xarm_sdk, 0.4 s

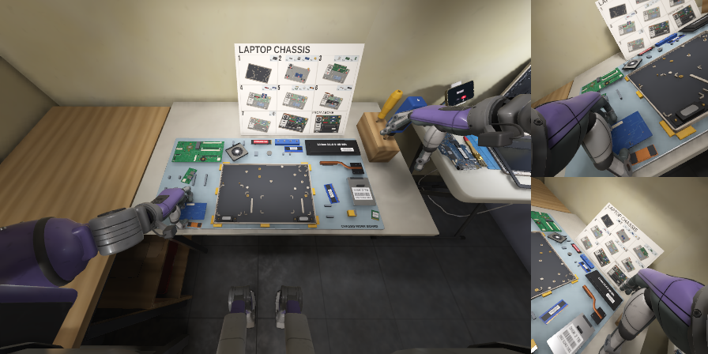R 429 -334 205, 0 0 -100, 94 33 0, 96, tips 15 -12 123, 21 106 124, 4 106 125, -13 107 122. L 334 236 17, 0 -12 -99, -100 0 0, 35, tips 15 -12 111, 16 -81 112, 6 -43 74, -10 -40 66. Base. Head 0 60. Camera 150 0 544, 50 0 -87, 0 -100 0
right.set_servo_cartesian([429.5, -334.1, 205.4, -179.9, -0.3, 109.5])
right.set_gripper_position(850)
right.move_thumb(15.0, -12.1, 123.0)
right.move_index(21.1, 105.7, 124.2)
right.move_middle(4.0, 106.4, 125.3)
right.move_ring(-12.5, 106.8, 121.6)
left.set_servo_cartesian([334.5, 236.4, 16.5, 180.0, -7.1, -90.1])
left.set_gripper_position(314)
left.move_thumb(15.5, -11.7, 111.3)
left.move_index(15.5, -81.3, 112.2)
left.move_middle(6.2, -43.0, 74.4)
left.move_ring(-9.9, -40.3, 66.1)
base.move(0.0, 0.0, 0.0)
head.move(0.0, 60.0)

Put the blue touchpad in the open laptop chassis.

right.set_servo_cartesian([429.7, -334.2, 205.2, -179.9, -0.3, 109.5])
right.move_thumb(14.9, -12.0, 123.1)
right.move_index(21.1, 105.6, 124.2)
right.move_middle(3.9, 106.3, 125.3)
right.move_ring(-12.6, 106.7, 121.6)
left.set_servo_cartesian([333.8, 236.2, 12.1, 180.0, -7.1, -90.0])
left.set_gripper_position(312)
left.move_middle(6.2, -43.1, 74.5)
left.move_ring(-9.9, -40.2, 66.2)
base.move(-0.1, 0.0, 0.0)
head.move(-0.1, 60.0)
